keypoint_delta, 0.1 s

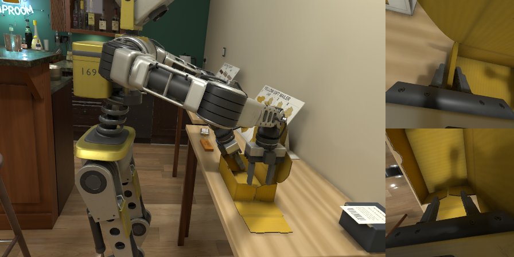R 252 403 761, 1 100 0, 99 -1 15, 52. L 236 448 966, 57 82 8, 12 1 -99, 26. Base. Camera 480, 3 32 95, 99 -11 0

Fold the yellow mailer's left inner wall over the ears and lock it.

R500508499494498499503500500 L503504489504497532506486520 B500500500
